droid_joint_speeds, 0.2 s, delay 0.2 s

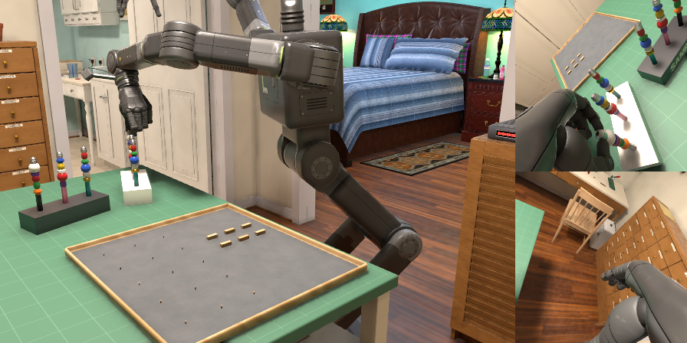R joints 3 129 31 92 120 -77 21, 418 -371 478, 0 0 -100, 100 0 0, 96, tips 15 -12 123, 21 106 124, 4 106 125, -13 107 122, -28 104 102. L joints 105 -10 -108 59 102 -115 168, 475 -15 142, -1 0 -100, 23 -97 0, 3, tips 17 -33 107, 19 -58 109, 6 -43 74, -10 -40 66, -22 -39 59. Torso joints 258. Base. Camera 479 1350 423, -24 -93 -28, -97 26 -1

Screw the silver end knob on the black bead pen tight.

[0.00, 0.01, 0.01, -0.01, 0.01, -0.01, 0.00, 0.00, 0.000, 0.000, 0.000, 0.000, 0.000, 0.000, 0.000, 0.000, 0.000, 0.000, 0.000, 0.000, 0.000, 0.000, 0.000, -0.01, 0.19, 0.19, 0.58, -0.59, 0.08, -0.62, 1.00, 0.005, -0.011, 0.001, 0.004, 0.011, 0.001, 0.000, 0.000, 0.000, 0.000, 0.000, 0.000, 0.001, 0.000, -0.007, -0.003, 0.000, 0.000, 0.00]
